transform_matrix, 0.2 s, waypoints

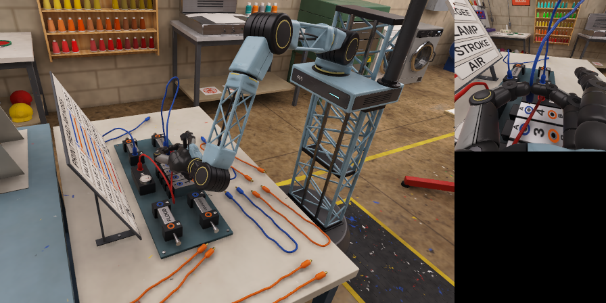R 820 8 121, 14 -98 -17, -99 -14 -1, 0, tips 0 -11 158, 30 94 176, 0 11 160, -30 94 176. Base. Camera 1156 931 746, -46 -71 -54, -87 49 8
matrix: 0.009 -0.990 0.139 0.820 -0.168 -0.139 -0.976 0.008 0.986 -0.015 -0.167 0.121; gripper: 0.000; thumb: 0.000 -0.011 0.158; index: 0.030 0.094 0.176; middle: 0.000 0.011 0.160; ring: -0.030 0.094 0.176
base: 0.000 0.000 0.000

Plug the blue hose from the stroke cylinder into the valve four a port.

matrix: 0.009 -0.990 0.139 0.821 -0.167 -0.139 -0.976 0.009 0.986 -0.014 -0.167 0.111; thumb: 0.000 -0.006 0.155; middle: 0.000 0.002 0.155; ring: -0.030 0.094 0.177
